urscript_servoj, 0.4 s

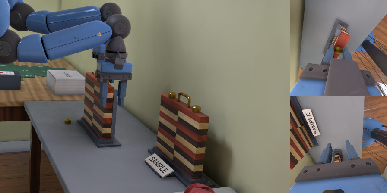R joints 10 11 99 0 -110 -99, 489 -285 198, -1 0 -100, -100 0 1, 44. L joints -33 31 73 0 -104 -40, 529 -79 223, 0 1 -100, -96 -28 0, 31. Torso joints 832. Base. Camera 85 -1489 520, 38 90 -23, 93 -37 9
servoj([0.1697, 0.1894, 1.7337, 0.0017, -1.9282, -1.7363]) # right
rq_move(135) # right
servoj([-0.5815, 0.5492, 1.2676, -0.0037, -1.8226, -0.7036]) # left
rq_move(170) # left
set_torso([0.832])
set_base([0.000, 0.000, 0.0000])

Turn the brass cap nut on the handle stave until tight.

servoj([-0.5799, 0.5517, 1.2642, 0.0013, -1.8235, 0.1960]) # left
